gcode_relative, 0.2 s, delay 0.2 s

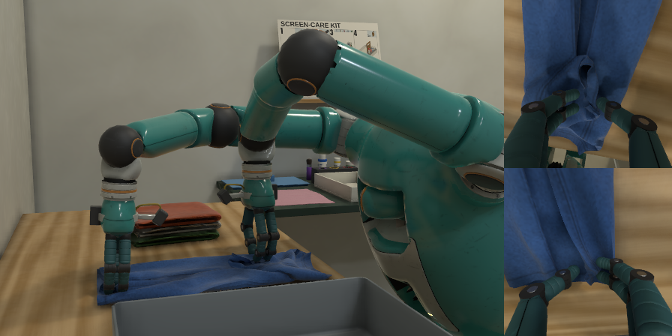R 654 -14 25, 7 2 -100, 4 100 3, 24, tips 0 -21 145, 12 20 146, -12 20 147. L 375 -82 36, 0 4 -100, 13 -99 -4, 24, tips 0 21 145, 12 -20 146, -12 -20 146. Base. Camera 711 933 357, -30 -94 -14, -95 30 0

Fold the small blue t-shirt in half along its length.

T1 G91 G1 X1.1 Y-14.1 Z0.1 A0.0 B0.0 C0.0 S24.6
T2 G91 G1 X-0.5 Y-0.2 Z-0.1 A-0.3 B0.1 C-1.0 S24.5
